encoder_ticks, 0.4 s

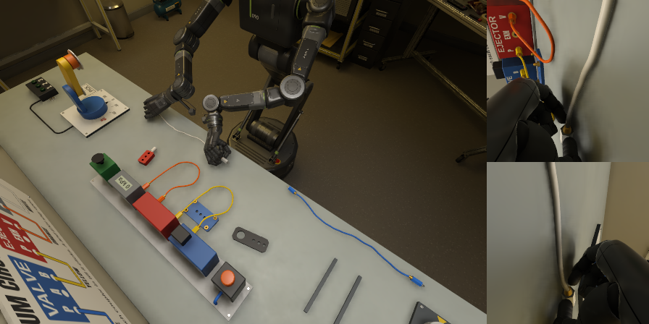R joints 53 15 -67 69 -6 -90 30, 594 -220 3, 0 -77 -64, 100 1 -1, 9, tips 17 31 106, 17 65 108, 6 43 74, -10 40 66, -22 39 60. L joints 58 17 -77 70 1 -92 37, 589 225 2, -1 77 -64, -100 -1 1, 8, tips 16 -31 107, 17 -65 108, 6 -43 75, -10 -40 66, -21 -40 59. Torso joints 329. Base. Camera 962 641 796, -43 -37 -82, -64 77 -1
2655,2220,1289,2831,1974,1019,2390,9,17,31,106,17,65,108,6,43,74,-10,40,66,-22,39,60,2712,2246,1177,2841,2064,1001,2466,8,16,-31,107,17,-65,108,6,-43,75,-10,-40,66,-21,-40,59,329,0,0,2048

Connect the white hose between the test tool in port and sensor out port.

2652,2219,1287,2826,1979,1021,2388,3,17,33,107,19,58,108,6,43,75,-10,40,66,-21,39,60,2708,2244,1175,2835,2069,1005,2464,2,17,-35,107,19,-59,108,6,-44,74,-10,-40,66,-21,-39,60,328,0,0,2048
